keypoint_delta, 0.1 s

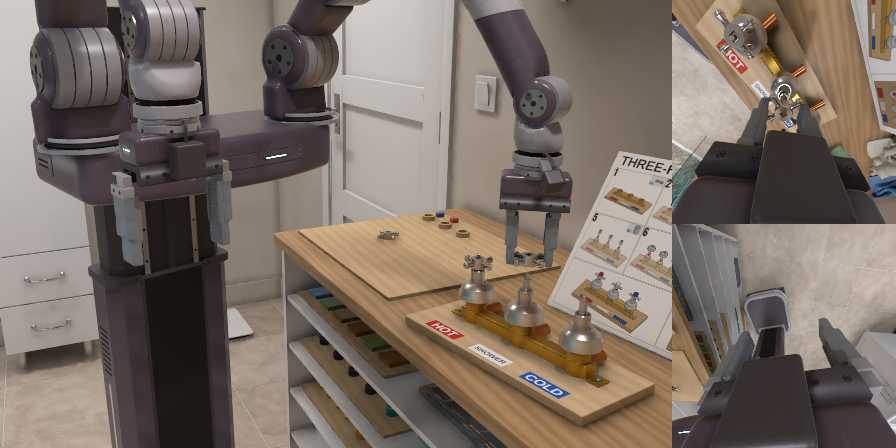R -175 231 707, 0 100 0, -77 0 -64, 94. L 279 331 936, -1 100 1, 97 1 -23, 42. Base. Camera 491, 0 29 96, 100 1 0

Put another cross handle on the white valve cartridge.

L500510500490500503509500499 B500500500
